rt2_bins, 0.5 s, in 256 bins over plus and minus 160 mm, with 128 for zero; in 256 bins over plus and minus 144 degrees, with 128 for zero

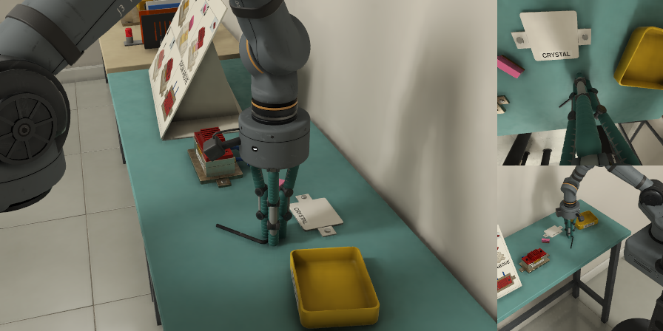R 527 139 12, -1 0 -100, 64 -77 0, 11. Base. Camera 297 -572 550, 23 84 -49, 96 -27 -2

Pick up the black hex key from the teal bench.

0 124 132 182 115 118 130 255 128 128 128
